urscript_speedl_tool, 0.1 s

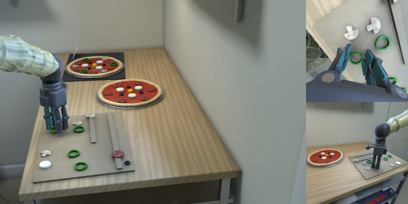R -358 677 1212, 0 100 0, 82 0 -57, 40. Camera 715, 0 44 90, 100 1 0

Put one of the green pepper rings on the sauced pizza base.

speedl(in_tool([0.129, -0.004, -0.089, 0.00, 0.01, 0.13]), a=5)
rq_move(165)
